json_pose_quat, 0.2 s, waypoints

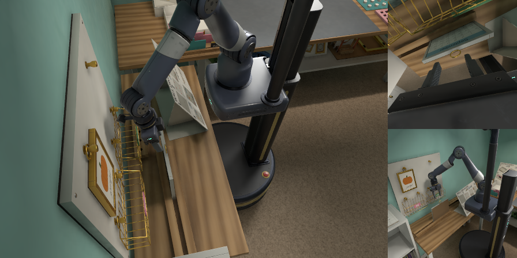R 417 286 283, -20 0 -98, -7 -100 1, 56. Base. Camera 403 855 1136, -11 -57 -81, -98 20 0
{"arm": {"position": [0.417, 0.286, 0.283], "rotation": [0.002, 0.994, -0.035, -0.099], "gripper": 0.056}, "base": [0.000, 0.000, 0.000]}

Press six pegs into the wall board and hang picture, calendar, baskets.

{"arm": {"position": [0.413, 0.282, 0.265], "rotation": [-0.001, 0.994, 0.010, -0.110]}}
